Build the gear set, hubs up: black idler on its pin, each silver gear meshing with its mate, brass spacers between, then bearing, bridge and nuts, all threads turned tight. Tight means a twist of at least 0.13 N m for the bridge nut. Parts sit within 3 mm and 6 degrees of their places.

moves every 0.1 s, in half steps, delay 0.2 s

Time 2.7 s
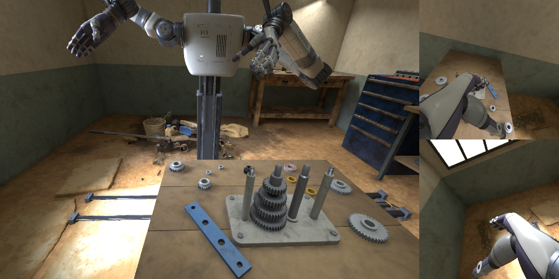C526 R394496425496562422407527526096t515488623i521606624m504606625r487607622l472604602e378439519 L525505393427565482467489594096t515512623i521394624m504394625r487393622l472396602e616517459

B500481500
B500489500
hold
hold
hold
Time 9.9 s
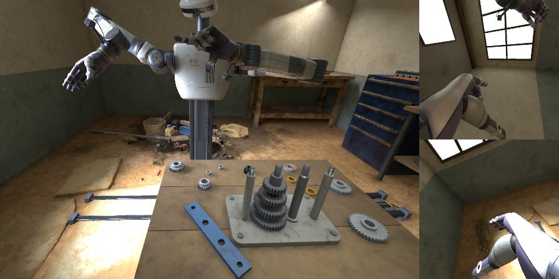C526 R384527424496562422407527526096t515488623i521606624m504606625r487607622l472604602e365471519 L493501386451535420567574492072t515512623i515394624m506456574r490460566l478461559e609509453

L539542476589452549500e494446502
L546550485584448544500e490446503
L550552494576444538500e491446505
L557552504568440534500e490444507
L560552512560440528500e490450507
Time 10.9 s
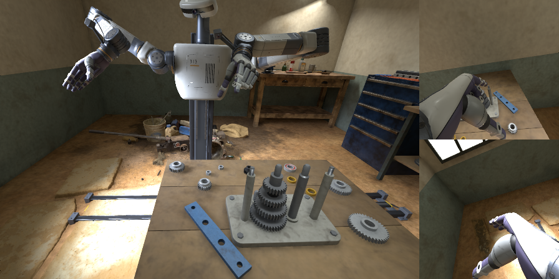C526 R384527424496562422407527526096t515488623i521606624m504606625r487607622l472604602e365470519 L518525385461583460463526589072t515512623i515394624m506456574r490460566l478461559e606487456

L555522538525454501500e490470509
L550516535521458500500e492474509
L542512531516464499500e493480506
L536508529512470497500e493482506
L528506523510476497500e495484504
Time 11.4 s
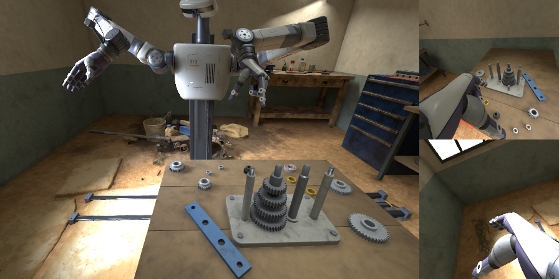C526 R384527424496562422407527526096t515488623i521606624m504606625r487607622l472604602e365470519 L534533394473590467427503568072t515512623i515394624m506456574r490460566l478461559e604479458

L520504519508482498500e495488504
L514502511506490498500
hold
L502500501500498500500
hold
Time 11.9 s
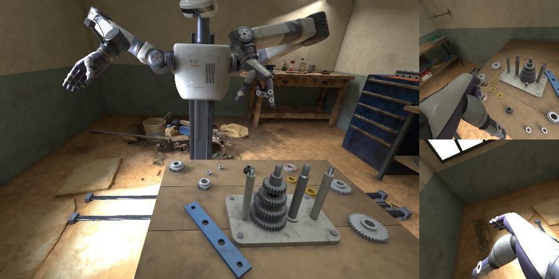C526 R384528424496562422407527526096t515488623i521606624m504606625r487607622l472604602e365470519 L541534400481593469415500552072t515512623i515394624m506456574r490460566l478461559e603476460

hold
L498502499t500499500i500501500
L498516492t500488502i500511502
L498536486t500488501i500513501
L500560477t500486501i500515501
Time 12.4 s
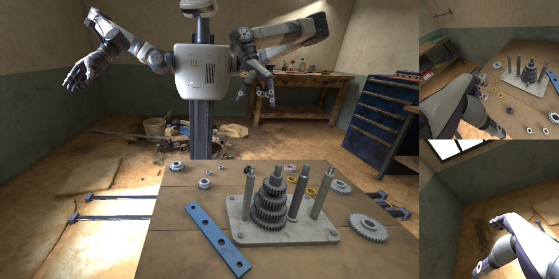C526 R384527424496562422407527526096t515488623i521606624m504606625r487607622l472604602e365470519 L541534400481593469414500551070t515511623i515396624m506456574r490460566l478461559e603476460

L498576471t500489500i500512500e485530469
L497588468t500488500i500512500e482536466
L496594466t500488500i500511500e479542462
L498600463t500490500i500505500e481550462
L498596463t500498500i500504500e475548464
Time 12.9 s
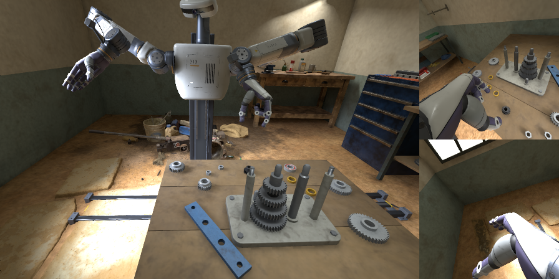C526 R384527424496562422407527526096t515488623i521606624m504606625r487607622l472604602e365470519 L540552394481593469414500551037t515490625i515419625m506456574r490460566l478461559e601483453

L497592468t500498500e478548469
L497580474t500501500e484560473
L499564482t500492499i500508499m500500499r500500499l501500499e497564482
L502548491500500500500t500499500i500501500m501500500l501500500e499546490
L501524496t500499500m500500501e501522496
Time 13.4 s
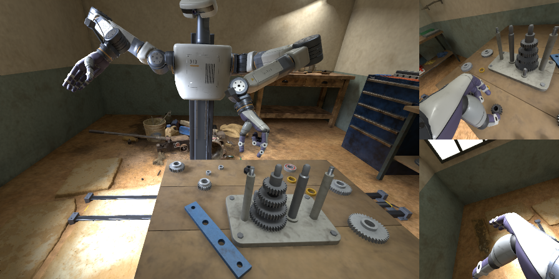C526 R384527424496562422407527526096t515488623i521606624m504606625r487607622l472604602e365470519 L539577385481593470414500551026t515483625i515426625m506456574r490460566l478461559e596499444

Lm500500501
hold
L501500502
hold
L500504500500498500500
L500512500500492500500
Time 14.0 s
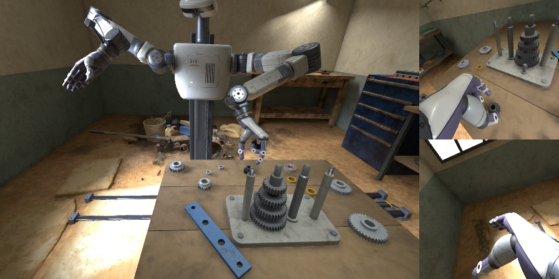C526 R384527424496562422407527526096t515488623i521606624m504606625r487607622l472604602e365470519 L540580385481593469414500551026t515481625i515425625m506457575r490460566l479461559e596502443

L501518502500486500500
L501522502499482498500
L501526502500484500500
L499530502e496536495
L501532502500496500500e504540499
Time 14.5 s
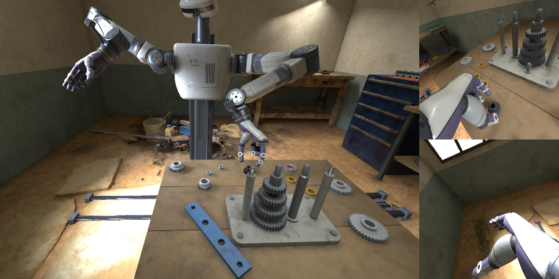C526 R384527424496562422407527526096t515488623i521606624m504606625r487607622l472604602e365470519 L540583385484593468410500544026t515481625i515425625m506457575r490460566l479461559e593505441

L502530499e499534498
L499522498
hold
L500502500
hold
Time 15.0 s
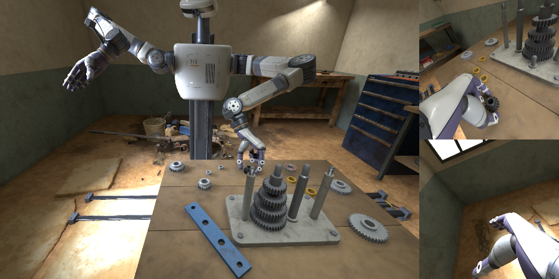C526 R384527424496563422407527526096t515488623i521606624m504606625r487607622l472604602e365470519 L540590385486593467408500540026t515481625i515425625m506457575r490460566l479461559e592512440

hold
Lt500494500i500505500
R500500500
Lt499494500i499505500
Lt499495500i499505500
Lt499495500i500506500
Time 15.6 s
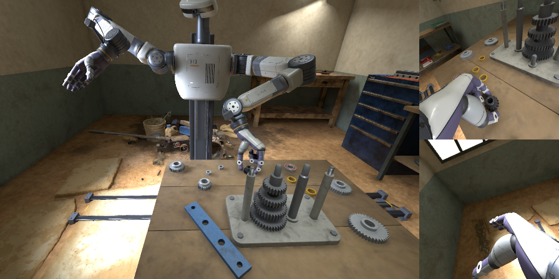C526 R384527424496562422407527526096t515488623i521606624m504606625r487607622l472604602e365470519 L540590385486593467408500540020t516477625i516429626m506457575r490460566l479461559e592512440

Lt499495500i500506500
Lt500496499i501504499m500500499
Lt500492498i501508498m500500498r500499499l500500499
Lt501487496i502512496m500500497r500500497l500500497
Lm500500497
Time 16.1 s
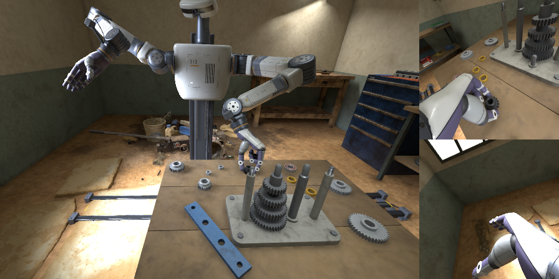C526 R384527424496562422407527526096t515488623i521606624m504606625r487607622l472604602e365470519 L540590385486593467408500540016t515475625i515432626m506457574r490460566l479461559e592512440

Lt500486497i501512497m500500497r500500497l501500497
Lt500487497m500500497r500500497
L500498500m500500497r500500497l501499498
L500490500m500500497r500500497l500500498
L500478500
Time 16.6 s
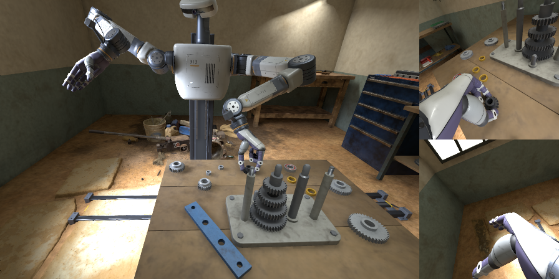C526 R384527424496562422407527526096t515488623i521606624m504606625r487607622l472604602e365470519 L540590385486593467408500540014t516474624i515433625m507456570r490460561l479460555e592512440

L499460498500496500500t501487497m500500497r500499497l500500498
L497450490500490500500
L495450462500482500500t502487497m500500497e473474487
L492458429500476500500i502513497m500499498r499499499l500499499
L490464409500474500500
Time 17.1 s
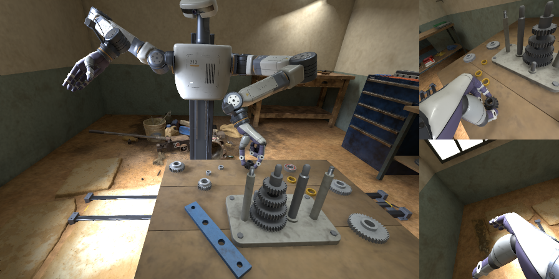C526 R384527424496562422407527526096t515488623i521606624m504606625r487607622l472604602e365470519 L540582384487593467407500536014t515474624i515433626m507456565r491459557l479460552e591508440

L489470403500472500500
L488472401500472500500m500499499r500498499l500499499e418504470
L489472403500472500500e406502471
L490472407499474498500
L491480419499476498500
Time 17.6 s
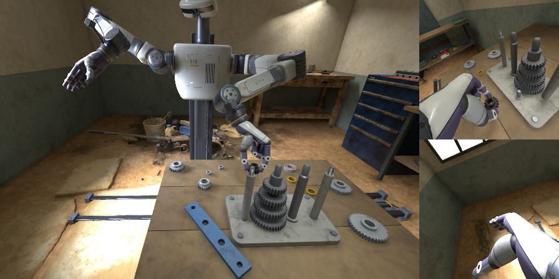C526 R384527424496562422407527527096t515488623i521606624m504606625r487607622l472604602e365470519 L538575363495594465401500515015t516474624i515433626m507455563r490458556l478459551e577508434

L495502447498486501500
L499520473498494501500
L504518491498498499500
L501508498
hold
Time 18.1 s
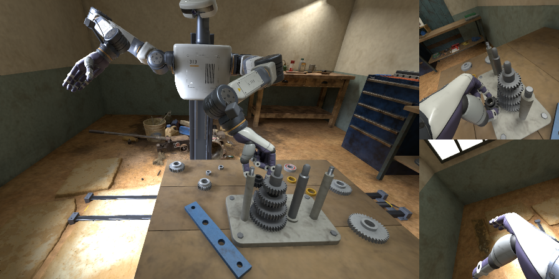C526 R384528424496563422407527527096t515488623i521606624m504606625r487607622l472604602e365470519 L536573346500594465400500499015t516474624i515433626m507454563r490457556l478458551e557513429

hold
hold
L502504499500504500500
L503508497500508500500
L501514498
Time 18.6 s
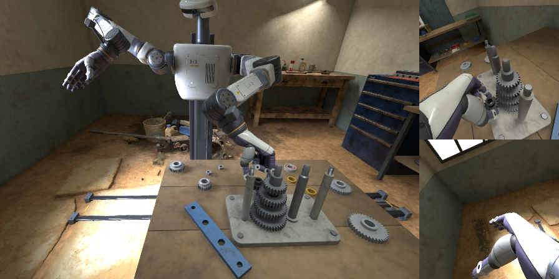C526 R384527424496562422407527526096t515488623i521606624m504606625r487607622l472604602e365470519 L536574346501593464400500499015t516474624i515433626m507454563r490457556l478458551e556514429

L502518499
L500520500
L500524500
L500528500
L500532500
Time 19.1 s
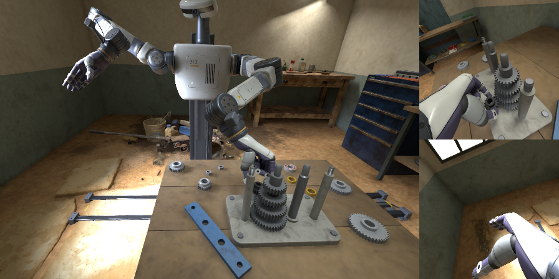C526 R384527424496562422407527526096t515488623i521606624m504606625r487607622l472604602e365471519 L537577345500593464400501502015t516474624i515433626m507454563r490457556l478458551e557515429

L500528500
L500520500
L500508500
hold
hold
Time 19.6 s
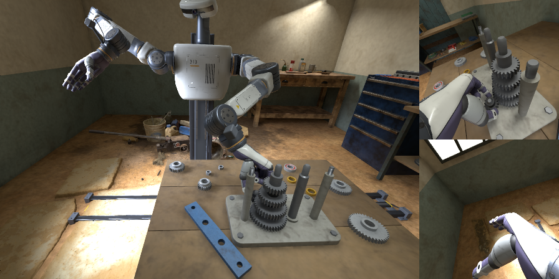C526 R384527424496562422407527526096t515488623i521606624m504606625r487607622l472604602e365471519 L536584345500593465400500502015t516474624i515433626m507455563r490457556l478458551e556520429

L500500500t500491498i501510498
Lt500497499i500503499
Lt500501500i500499500
Lt500503500i500497500
Lt500505500i500495500
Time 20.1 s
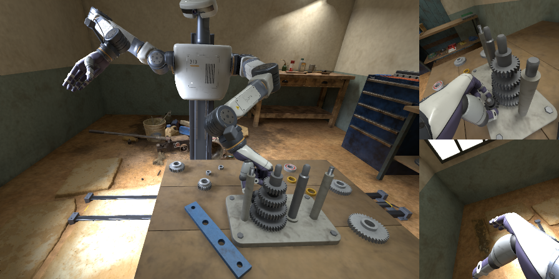C526 R384527424496562422407527526096t515488623i521606624m504606625r487607622l472604602e365471519 L536585345500593464400501502017t515475624i515433626m507455562r490457556l478458551e555520429

Lt500506500i500493500m500501505r500502504l500502504
Lt500503500i501496500m500502507r500501504l500501503
Lm500502507r500502507l501502505
Lm500500506
L500488500m500500505r500500503l500500502
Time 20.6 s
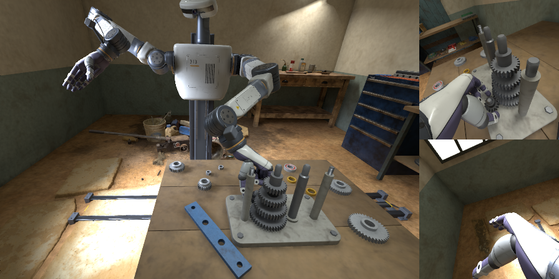C526 R384527424496562422407527526096t515488623i521606624m504606625r487607622l472604602e365471519 L536585345500593464400500502025t515481624i515426626m507456568r490458559l478460554e555520429

L500474500r500500502l500500502e507478502
L500454500500502500500r500500502e510468499
L500442500500504500500l500500502e517462501
L495444504501516502500r500500501e532458503
L484456509500530500500r500500501l500500501e543460506
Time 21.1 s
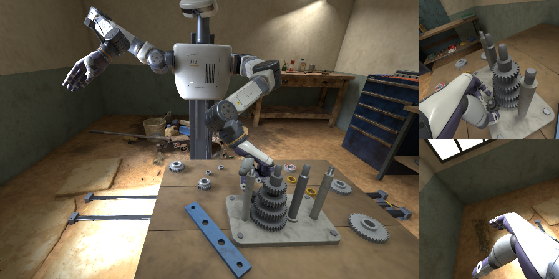C526 R384527424496562422407527526096t515488623i521606624m504606625r487607622l472604602e365470519 L536578345499593464400501503025t515481624i516426626m507457574r490459565l478461558e557514429

L466478520500538500500
L446492530500540500500
L437502535502540499500l501500501
L435504535502540499500
L439504532502540499500
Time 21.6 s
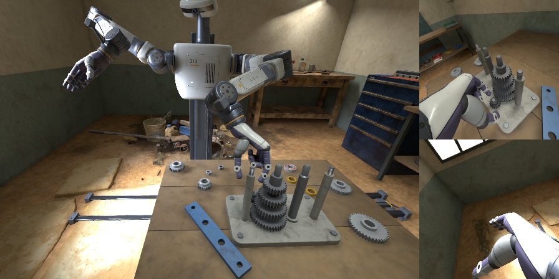C526 R384527424496562422407527526096t515488623i521606624m504606625r487607622l472604602e365470519 L528571350490593466405500530025t515481624i516426626m507457574r490459566l478461559e567508431

L439504532500540500500e509486504
L439504532500540500500
L437506535502540499500
L441508532502538499500
L448512528501534502500
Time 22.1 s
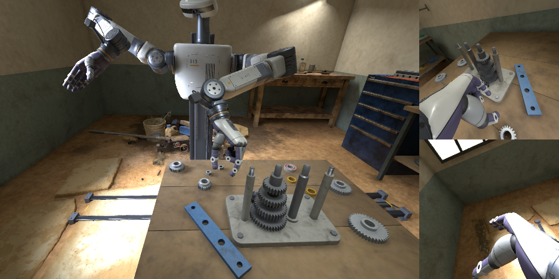C526 R384527424496562422407527526096t515488623i521606624m504606625r487607622l472604602e365470519 L511572359479594472421501562025t515481624i516426626m507457574r490459566l479461560e569506432

L462518519501524502500
L478522511500514500500
L491518505500506500500
hold
hold
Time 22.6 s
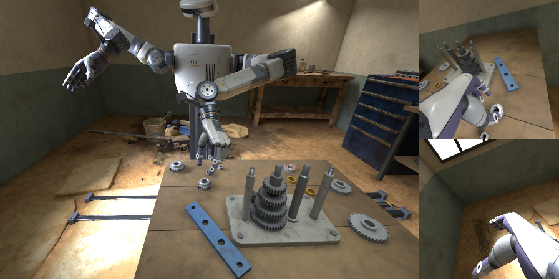C526 R384527424496562422407527526096t515488623i521606624m504606625r487607622l472604602e365470519 L501576364474594478437500577025t515481624i516426626m507457574r490459566l479461560e569508431

hold
L502508499500506500500t500501500i500498500
L502518499500512500500
L504526501502514499500e509506502
L504528501502514499500t500501500
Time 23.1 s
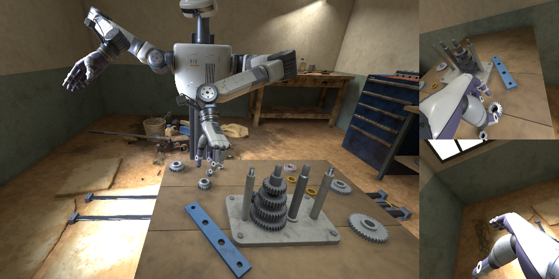C526 R384527424496562422407527526096t515488623i521606624m504606625r487607622l472604602e365470519 L501578364473594479440500580026t515481624i516424626m507457574r490459566l479461560e570509432

L502528499500510500500
L500530500
L500530500
L500526500
L500516500
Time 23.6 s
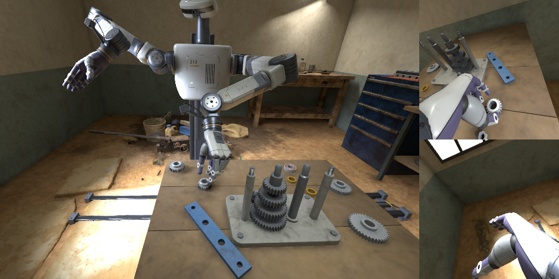C526 R384527424496562422407527526096t515488623i521606624m504606625r487607622l472604602e365471519 L502585364471594482446500584027t515482624i515424626m507457574r490459566l479461560e571512432

hold
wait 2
Lt500495500i500506500
hold
Lt500495500i500506500
Lt500496500i500507500
